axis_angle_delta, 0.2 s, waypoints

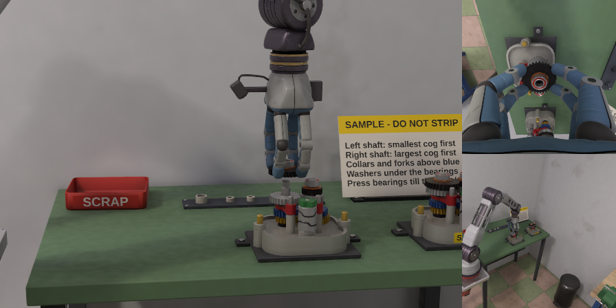R 836 184 129, 0 0 -100, 1 100 0, 37, tips 19 -26 146, 18 27 146, -18 26 146, -18 -26 146. Camera 581 -983 406, 14 97 -21, 99 -14 0

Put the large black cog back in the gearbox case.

position: -0.1 -0.1 -0.5; gripper: 2.3; thumb: -0.1 1.3 -0.4; index: 0.0 -1.9 -0.6; middle: 0.0 -1.9 -0.6; ring: 0.0 1.8 -0.6
